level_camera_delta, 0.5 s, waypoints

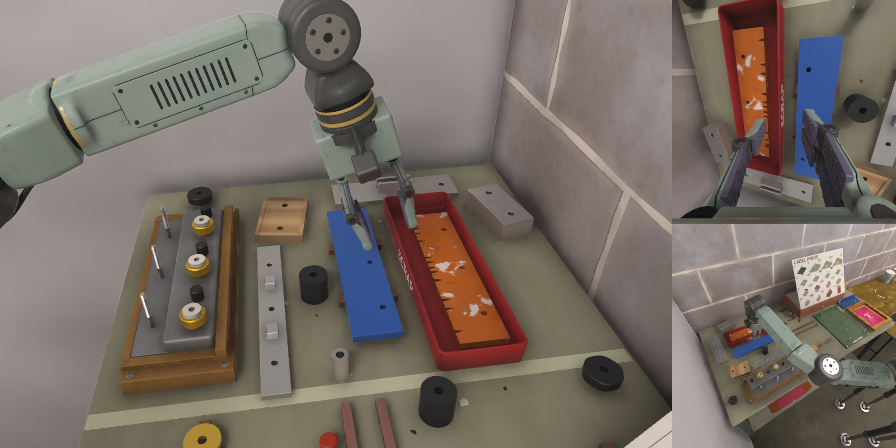R 50 388 540, 29 96 4, -95 29 -12, 46. Base. Camera 484, -2 59 81, 100 3 0

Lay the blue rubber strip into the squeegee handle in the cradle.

R471509499495500534528 B500500500
